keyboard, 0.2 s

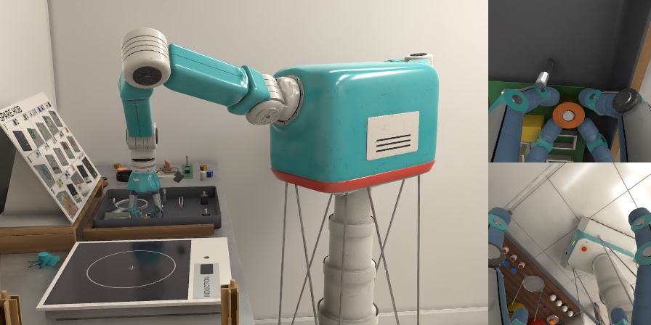R 317 368 1891, 0 100 -1, 24 -1 -97, 126, tips 0 -73 123, 72 0 123, 0 72 123, -72 0 123. L -253 464 1301, -1 100 0, 83 0 -56, 26, tips 0 21 123, 22 0 123, 0 -19 121, -20 0 122. Base. Camera 1296, 0 24 97, 100 0 0

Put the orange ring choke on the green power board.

L> r3 z7 middle 0 -1 1 ring -1 0 0
